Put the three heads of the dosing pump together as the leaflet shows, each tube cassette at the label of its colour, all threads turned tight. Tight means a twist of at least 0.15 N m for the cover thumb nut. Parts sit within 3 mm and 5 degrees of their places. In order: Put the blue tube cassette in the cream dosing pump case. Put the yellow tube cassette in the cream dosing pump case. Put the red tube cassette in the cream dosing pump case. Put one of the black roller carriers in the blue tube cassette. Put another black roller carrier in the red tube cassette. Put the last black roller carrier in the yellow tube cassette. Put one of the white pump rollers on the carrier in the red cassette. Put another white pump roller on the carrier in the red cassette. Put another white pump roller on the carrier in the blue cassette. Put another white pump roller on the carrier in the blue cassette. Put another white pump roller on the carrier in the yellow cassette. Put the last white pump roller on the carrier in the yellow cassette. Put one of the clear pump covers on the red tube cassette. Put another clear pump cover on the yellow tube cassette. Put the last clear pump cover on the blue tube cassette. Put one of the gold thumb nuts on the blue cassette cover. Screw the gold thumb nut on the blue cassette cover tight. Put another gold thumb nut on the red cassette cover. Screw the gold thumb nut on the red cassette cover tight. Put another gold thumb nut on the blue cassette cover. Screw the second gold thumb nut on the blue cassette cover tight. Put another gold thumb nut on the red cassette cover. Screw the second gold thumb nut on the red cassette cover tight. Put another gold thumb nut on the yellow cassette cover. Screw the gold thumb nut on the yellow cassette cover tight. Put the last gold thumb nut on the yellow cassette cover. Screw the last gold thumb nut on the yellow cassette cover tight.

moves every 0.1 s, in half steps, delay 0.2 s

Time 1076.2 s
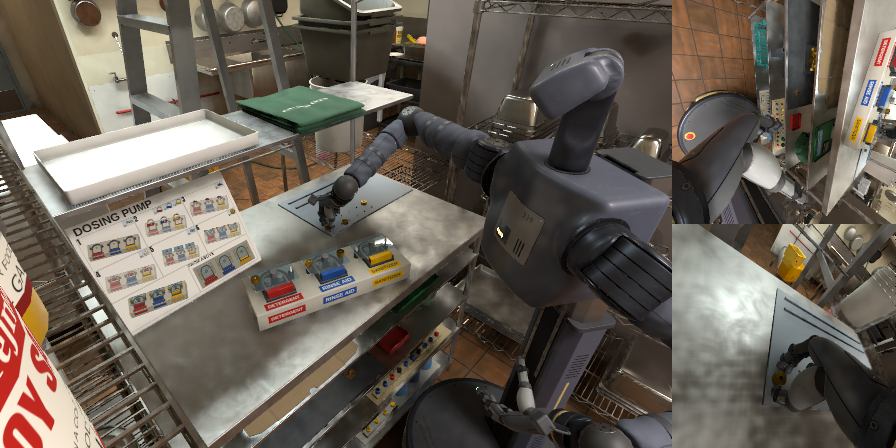C534 R487684527500600501456499590025t515527624i524567625m506567626r490541566l478539559e555602549 L579677371496505600551414506096t515512623i521394624m504394625r487393622l472396602e674651340

Rt500504500i500495500m500494500
Rt500504500i500495500m500494500
Rt500499500i500495500m500500499
Rt500504499i500499499m500497498
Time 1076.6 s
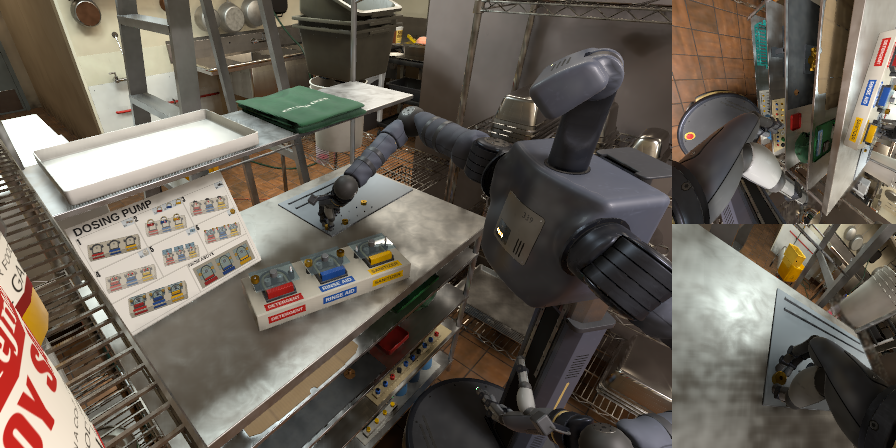C534 R487684527500600501456499590015t515530625i524561626m506561626r490541566l478539559e555602549 L579677371496505600551414506096t515512623i521394624m504394625r487393622l472396602e674651340

Rt501510497i499497498m500495497r500500498l501501499
Rt501515496i499496498m500493498r500500497l501501497
Rt501511497i499496499m500495498
R500492500r500500497l501500497
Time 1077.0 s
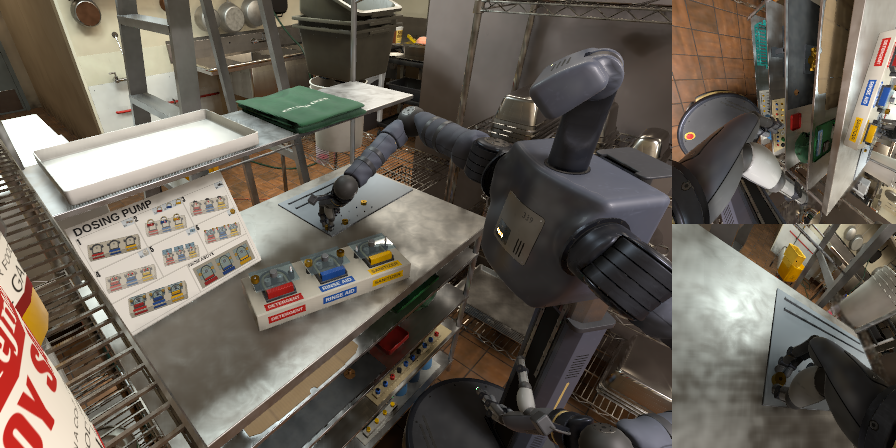C534 R487684527500600501456499590014t515531624i524560625m506561625r490541565l479539559e555602549 L579677371496505600551414506096t515512623i521394624m504394625r487393622l472396602e674651340

R500480500r500500497
R496472486t501511497m499494498l500500498
R488474461i499495498r500500497l500500498
R478474434500498500500l500500498
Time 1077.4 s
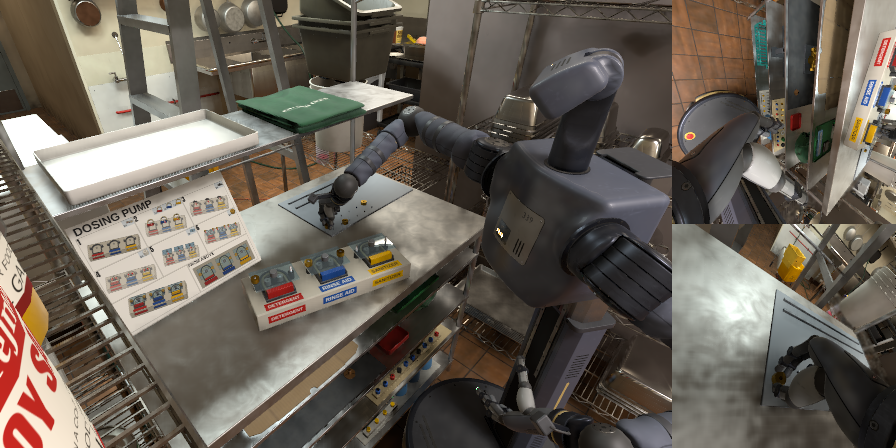C534 R487680526500600501456499590014t515532624i524560625m506561625r490541561l479540555e556601549 L579677371496505600551414506096t515512623i521394624m504394625r487393622l472396602e674651340

R473472413500496500500r500501497l500501498
R469468404500496500500t501512497r500501497l500501498
R471468403500496500500i499494499
R471468403500496500500t501512496r499501498l500501499
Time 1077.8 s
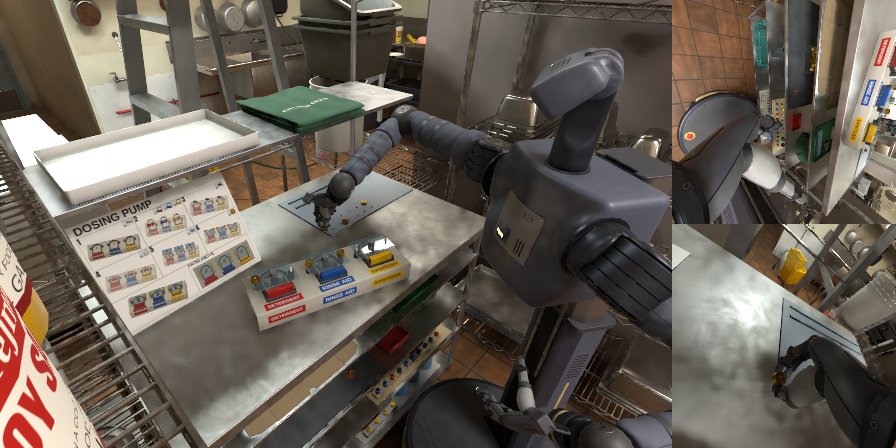C534 R481674508500600501454499589013t515532624i524560625m506560625r490541558l479541552e544599542 L579677371496505600551414506096t515512623i521394624m504394625r487393622l472396602e674651340

R471468403499496498500t501513496i499493498m500494497e437480440
R471468403499496498500r499501499e439482434
R471466403500496500500r500501499e444482431
R471468403500496500500e447482425
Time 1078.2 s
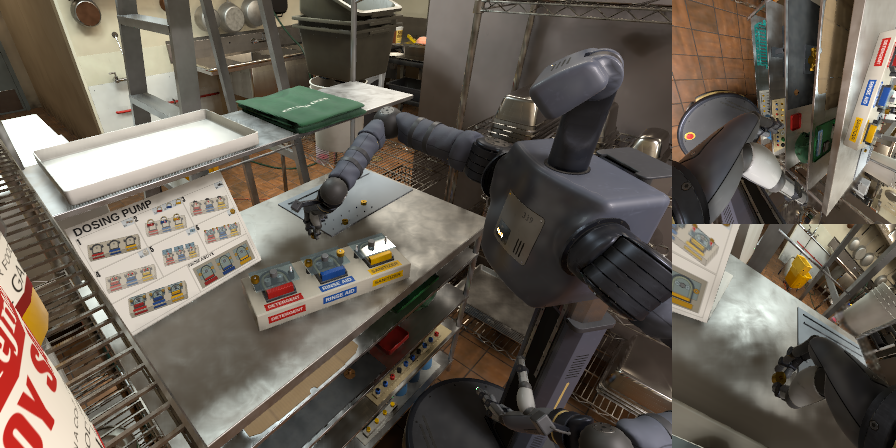C534 R476668490500600501452500588012t515532624i524560626m506560625r490542556l478541551e530595529 L579677371496505600551414506096t515512623i521394624m504394625r487393622l472396602e674651340

R471470403500496500500
R469472404500496500500
R470482401500496500500
R473488411498496501500
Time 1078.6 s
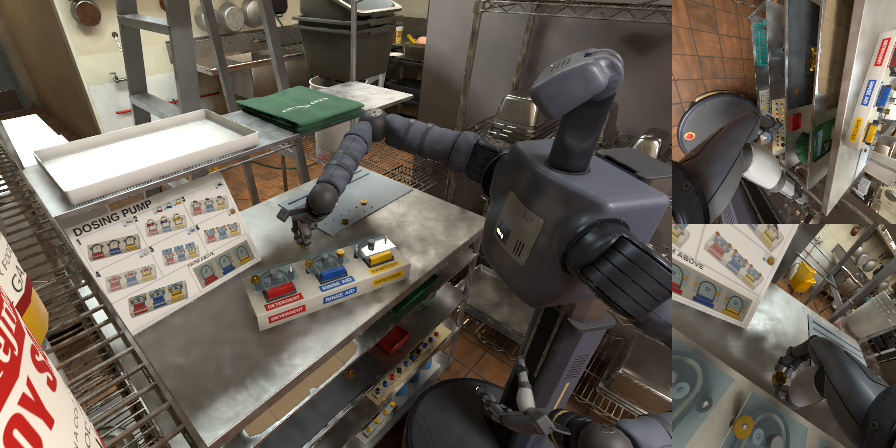C534 R468661466500600501449499586012t515532624i524560625m506560625r490543556l478542551e519593512 L579677371496505600551414506096t515512623i521394624m504394625r487393622l472396602e674651340

R479494428e477496436
R486498455500498500500
hold
R499500498
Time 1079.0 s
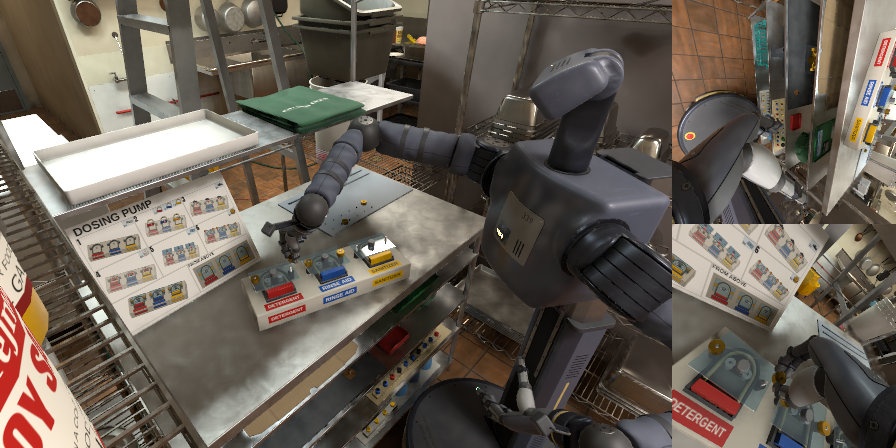C534 R464659450501600501448500585012t515532624i524560625m506560625r490543556l478542551e513592497 L579677371496505600551414506096t515512623i521394624m504394625r487393622l472396602e674651340

hold
hold
hold
hold
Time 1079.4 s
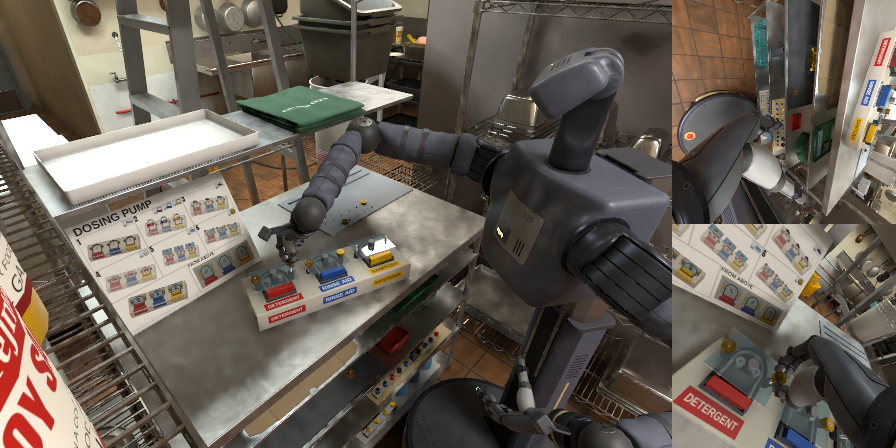C534 R463659449500600501447500585012t515532624i524560625m506560625r490543556l478542551e513592497 L579677371496505600551414506096t515512623i521394624m504394625r487393622l472396602e674651340

hold
Ri498492497m501494498
hold
R500502500
R501508502501500502500
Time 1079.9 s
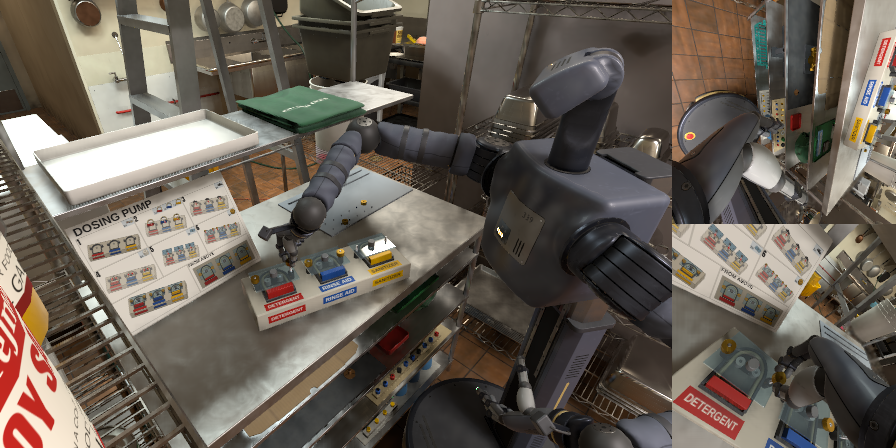C534 R463659449500600501447500585013t515532624i524560625m507560625r490543556l478542551e513592497 L579677371496505600551414506096t515512623i521394624m504394625r487393622l472396602e674651340

R501512502
R500512500
R500510500
R500510500
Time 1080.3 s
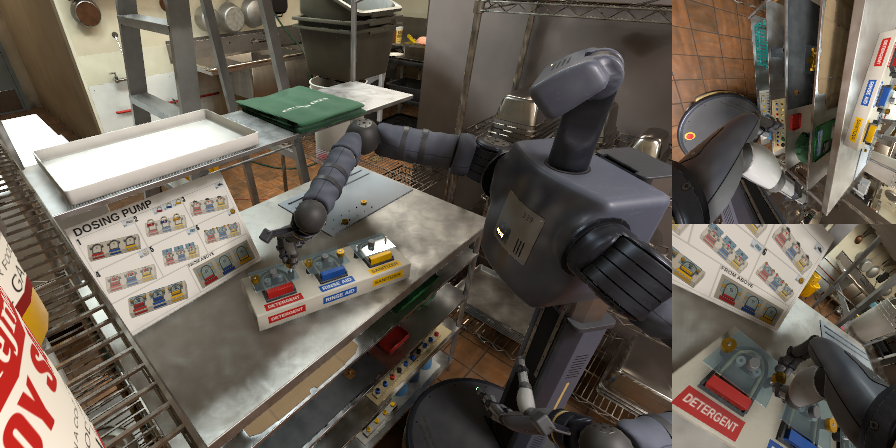C534 R463661449500600501447499585013t515532624i524560625m507560626r490543556l478542551e513594497 L579677371496505600551414506096t515512623i521394624m504394625r487393622l472396602e674651340

R500508500
hold
hold
hold
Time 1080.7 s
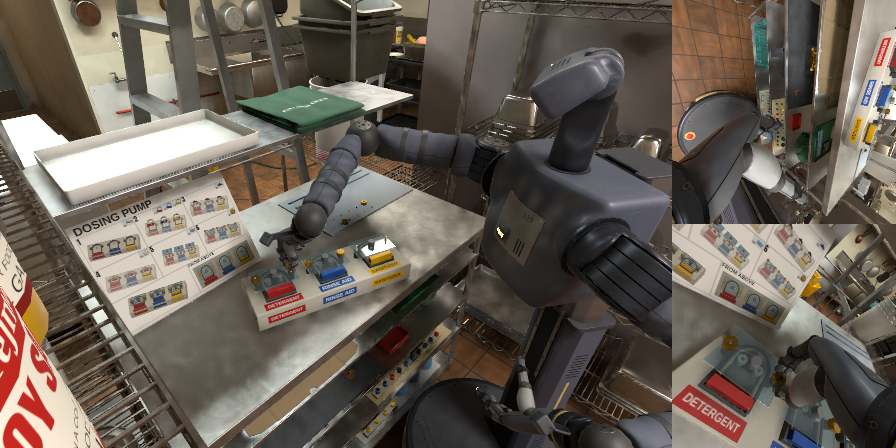C534 R463663450500600501447499585013t515532624i524560625m507560626r490543556l478542551e513594496 L579677371496505600551414506096t515512623i521394624m504394625r487393622l472396602e674651340

R500502500
R500504500
R500506500
R500504500
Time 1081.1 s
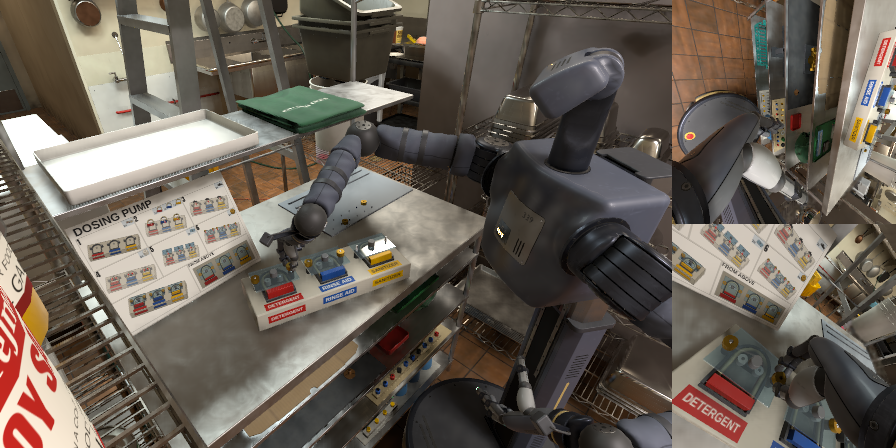C534 R463663450500600501447499585013t515532624i524560625m507560626r490543556l478542551e513595496 L579677371496505600551414506096t515512623i521394624m504394625r487393622l472396602e674651340

R500502500
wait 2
Rt501507498i499496499m500497499
Rt500499500i500499500m500499500
Rt500499500i500502500m500502500
Rt500498500i500503500m500503500
Rt500497500i500504500m500504500
Rt500494500i500507500m500508500r500499502l500499502
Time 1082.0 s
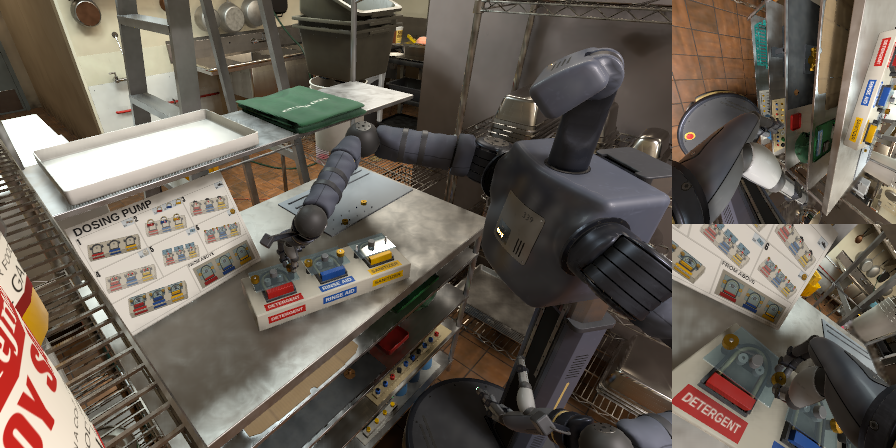C534 R463664450500600501447499585016t515530624i524561625m507561626r490543556l478542551e513595496 L579677371496505600551414506096t515512623i521394624m504394625r487393622l472396602e674651340

Rt500496500r500497503l500499504
Rm500504500r500498506l500499503
Rr500499504l501499505
Rl501499504
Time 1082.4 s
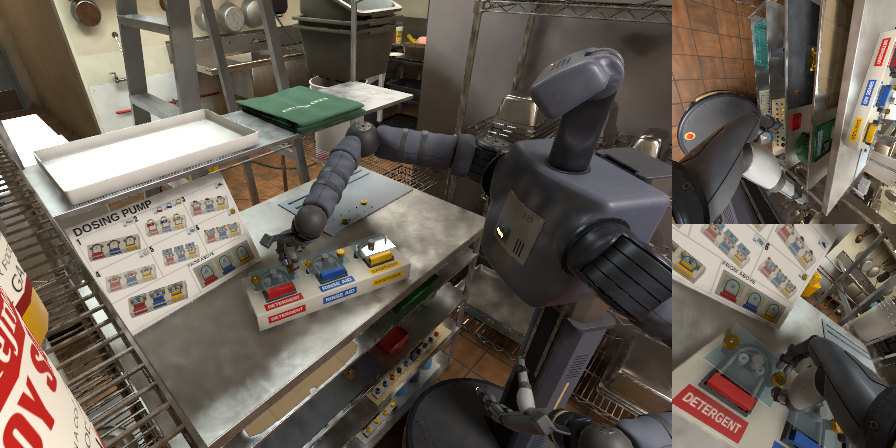C534 R463664449500600501447499585029t514525624i524569625m507570626r490540559l478540554e513595496 L579677371496505600551414506096t515512623i521394624m504394625r487393622l472396602e674651340

R494502487498500501500r500500502l501499504
R481502462r500500502l500500502
R500502469r500500502
R548502510r500500502l500500501e508492528
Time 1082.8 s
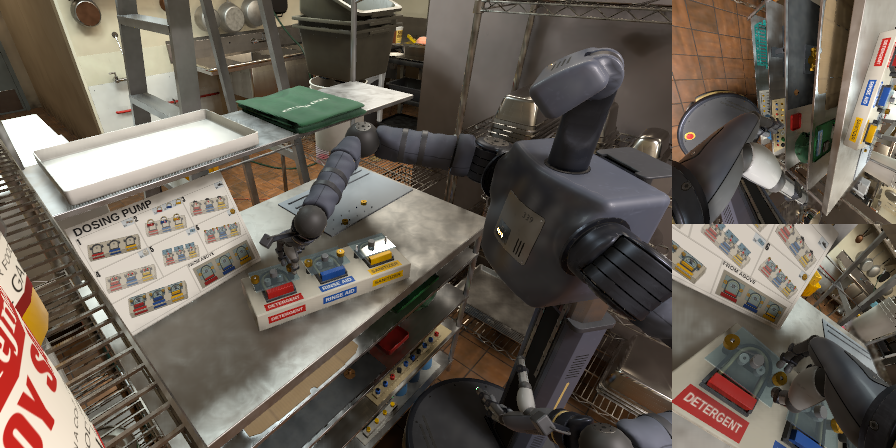C534 R462664447499600500447499585029t514525624i524569625m507570626r490540563l479539558e512596493 L579677371496505600551414506096t515512623i521394624m504394625r487393622l472396602e674651340

R555502548499500498500m499495498r500500502
R519502566i499499500m498490497r500500502
R470498539i498494499m499497499
R429500487i499499500
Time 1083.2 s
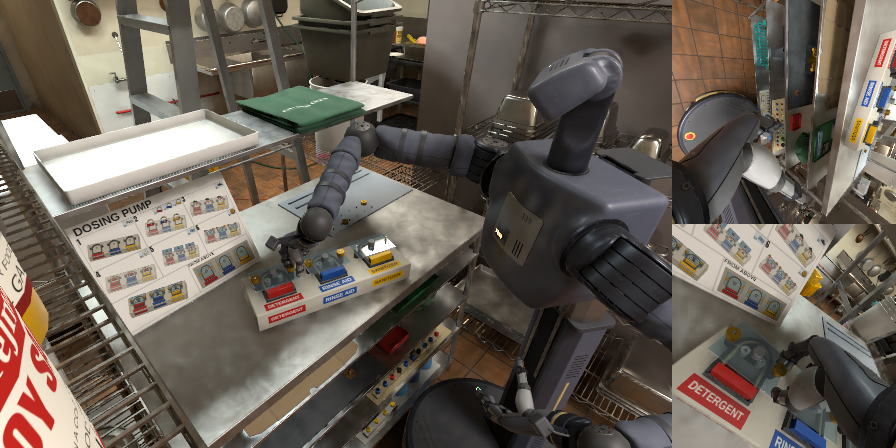C534 R468664453499600500447500585029t514525624i524570625m506569625r490540565l478539560e514595501 L579677371496505600551414506096t515512623i521394624m504394625r487393622l472396602e674651340

R439502446m500501501e481502432
R483500433t511504500
R535500465t507505500
R575500515t502501500
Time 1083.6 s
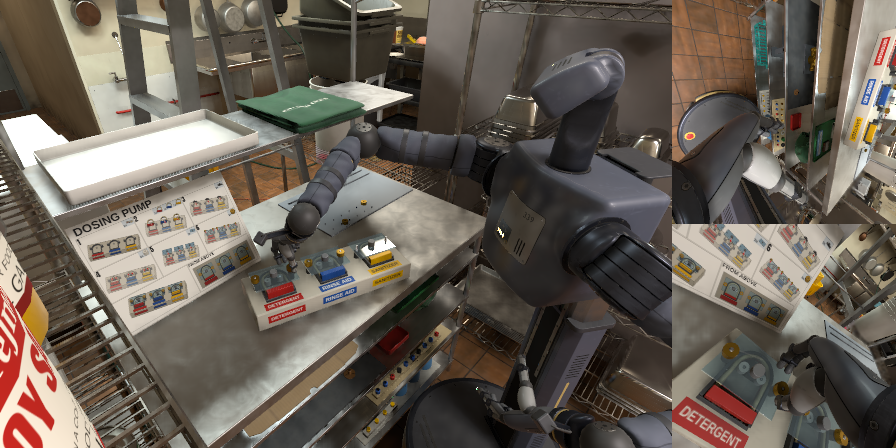C534 R458665445500600500447500585030t514524624i523569625m506569625r490540566l478539560e512596491 L579677371496505600551414506096t515512623i521394624m504394625r487393622l472396602e674652339

R563498553
R520500563t499500500m499491498
R465498535i499495499e505494516
R426500487i500499500m500499500
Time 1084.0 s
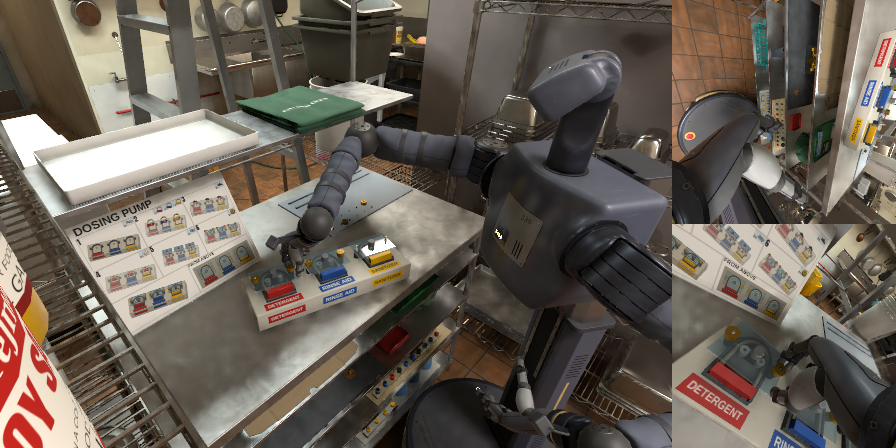C534 R468664453499600500447500585029t516525624i524570626m506569626r490540566l478539560e514595502 L579677372496505600551414506096t515512623i521394624m504394625r487393622l472396602e674652339

R440502448m500501500
R485502437t510506500m500501500
R536502464t505505500
R574500513t501501500e511490540
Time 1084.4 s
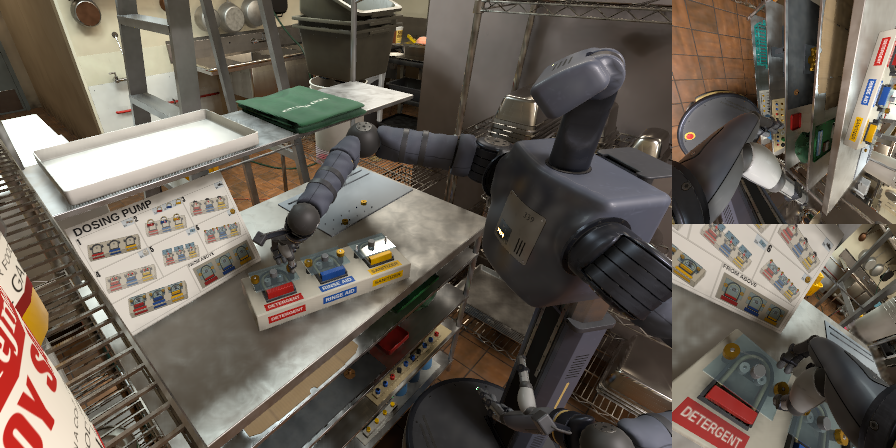C534 R458665446500600500447500585030t514524624i524569626m506569625r490540566l478539560e511596492 L579677371496505600551414506096t515512623i521394624m504394625r487393622l472396602e674651340

R561498554
R519500566m498490498
R466498537i499495499m500497499
R428500486i500499500
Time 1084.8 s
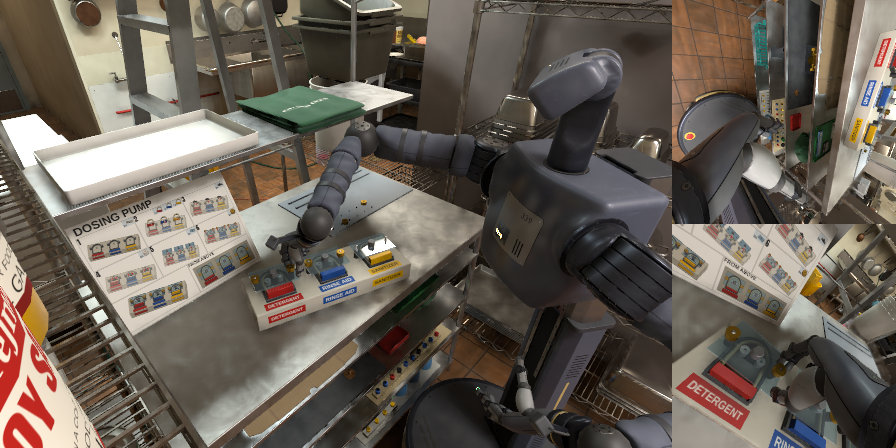C534 R468664453499600500447500585029t515525624i524570626m506569625r490540566l478539560e514595502 L579677371496505600551414506096t515512623i521394624m504394625r487393622l472396602e674651340

R439502446m500501500e480502430
R483500433t511505500
R535500462
R575498515t501501500
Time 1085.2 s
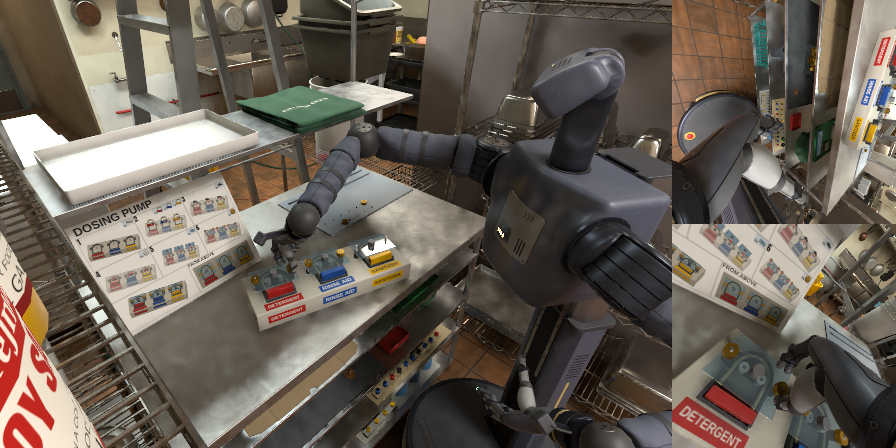C534 R458664447500600500447500585031t513522625i524569626m506569625r490540566l478539560e512596491 L579677371496505600551414506096t515512623i521394624m504394625r487393622l472396602e674651340

R561498554
R518500564m499490498
R468498536i499495499m500497500e505496516
R428500486i500499499m500499500e488502461
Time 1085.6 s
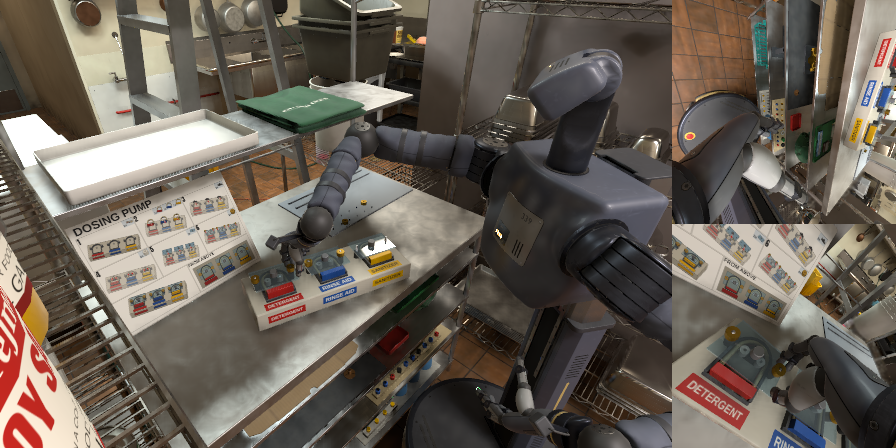C534 R468665451499600500447500585031t516524624i524571626m506570625r490540566l478539560e514595502 L579677371496505600551414506096t515512623i521394624m504394625r487393622l472396602e674651339

R438502449m500501500e481508434
R484500435e486506443
R536502464t504505500e497496483
R575500515
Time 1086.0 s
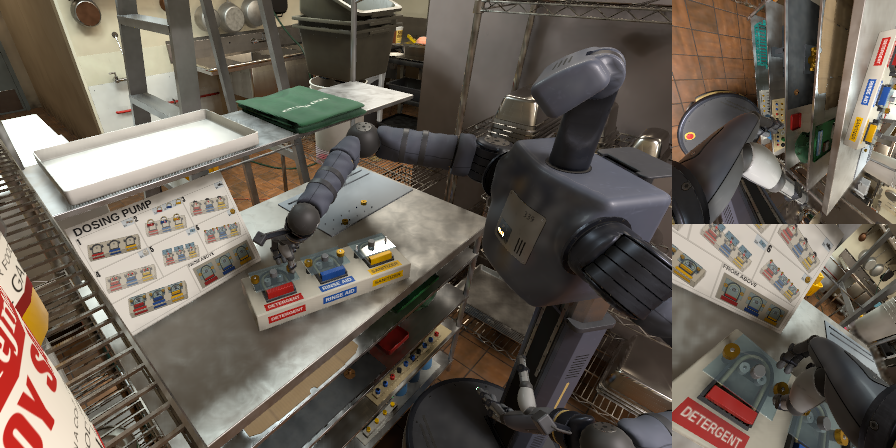C534 R458664448500600500447500585031t514522625i524568625m506569625r490540566l478539560e511596492 L579677371496505600551414506096t515512623i521394624m504394625r487393622l472396602e674651340

R563498553t500501500
R518500564m498491498
R465498535i498495500
R428500486i499499500m500499500
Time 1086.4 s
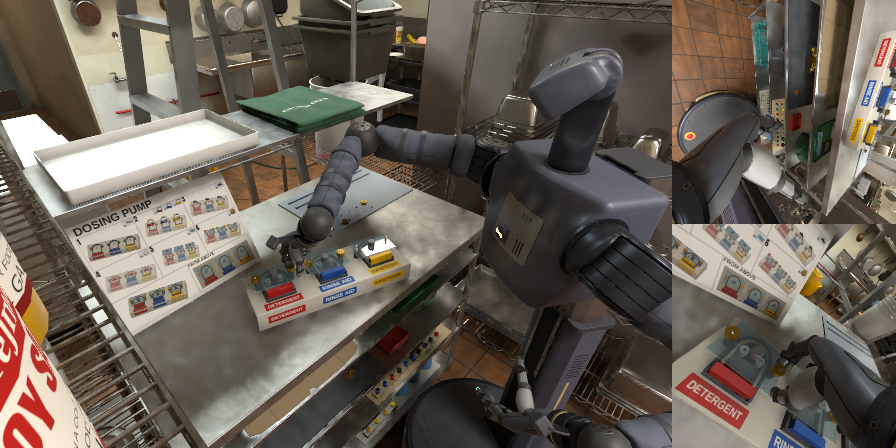C534 R468665451499600500447500585030t515525625i524571625m507570625r490540566l478539560e514595502 L579677371496505600551414506096t515512623i521394624m504394625r487393622l472396602e674651340

R440502448e480502430
R482500436t510504500m500501500
R534500463t506505499
R574498513t501501500
